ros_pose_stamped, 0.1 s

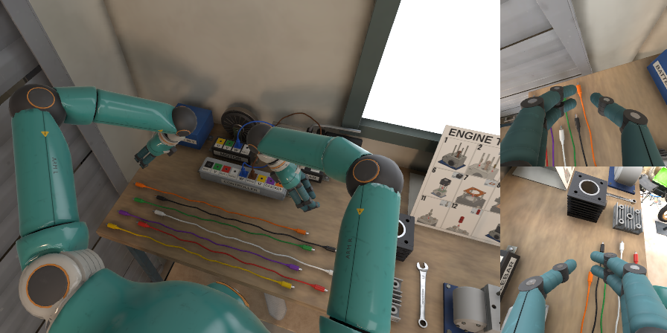R 506 -117 922, -3 -63 -78, -95 -22 21, 20, tips 0 -19 145, 12 18 147, -12 18 146. L 484 374 931, -5 61 -79, 94 -24 -25, 20, tips 0 19 146, 12 -18 147, -12 -18 147. Base. Camera 5 -138 1685, 57 22 -79, 34 -94 -2
right_pose: {position: {x: 0.5064, y: -0.1168, z: 0.9216}, orientation: {x: 0.759, y: -0.560, z: 0.185, w: 0.277}}
right_gripper: {position: 0.0203}
right_thumb: {thumb_x: 0.0000, thumb_y: -0.0192, thumb_z: 0.1455}
right_index: {index_x: 0.0115, index_y: 0.0182, index_z: 0.1468}
right_middle: {middle_x: -0.0115, middle_y: 0.0182, middle_z: 0.1464}
left_pose: {position: {x: 0.4841, y: 0.3742, z: 0.9309}, orientation: {x: -0.768, y: -0.551, z: -0.167, w: 0.280}}
left_gripper: {position: 0.0197}
left_thumb: {thumb_x: 0.0000, thumb_y: 0.0187, thumb_z: 0.1458}
left_index: {index_x: 0.0115, index_y: -0.0183, index_z: 0.1468}
left_middle: {middle_x: -0.0115, middle_y: -0.0180, middle_z: 0.1469}
base: {forward: 0.0000, left: 0.0000, turn_left: 0.000}

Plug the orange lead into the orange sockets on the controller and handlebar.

right_pose: {position: {x: 0.4925, y: -0.1153, z: 0.8997}, orientation: {x: 0.753, y: -0.520, z: 0.210, w: 0.344}}
right_gripper: {position: 0.0205}
right_thumb: {thumb_x: 0.0000, thumb_y: -0.0193, thumb_z: 0.1454}
right_index: {index_x: 0.0115, index_y: 0.0183, index_z: 0.1468}
right_middle: {middle_x: -0.0115, middle_y: 0.0183, middle_z: 0.1464}
left_pose: {position: {x: 0.4732, y: 0.4010, z: 0.9080}, orientation: {x: -0.756, y: -0.521, z: -0.195, w: 0.344}}
left_gripper: {position: 0.0198}
left_index: {index_x: 0.0115, index_y: -0.0184, index_z: 0.1468}
left_middle: {middle_x: -0.0115, middle_y: -0.0172, middle_z: 0.1472}
base: {forward: -0.0001, left: 0.0000, turn_left: 0.000}
